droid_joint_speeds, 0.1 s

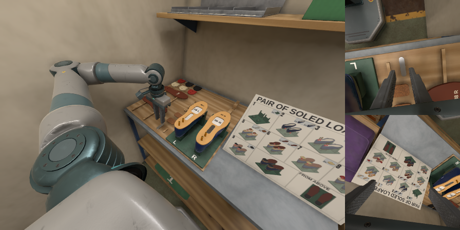R joints 119 59 -61 136 -67 95 -123, 414 -218 388, 48 26 -84, -47 88 0, 128. L joints 97 82 -95 135 92 -91 52, 394 415 79, 0 0 -100, 0 100 0, 32. Torso joints 661. Base. Camera 113 57 541, 53 49 -69, 68 -73 0

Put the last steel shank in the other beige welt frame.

[0.00, 0.00, 0.00, 0.00, 0.00, 0.00, 0.00, 0.00, -0.02, 0.00, 0.00, 0.00, -0.02, 0.02, 0.00, 0.75, 0.000, 0.000, 0.000, 0.00]
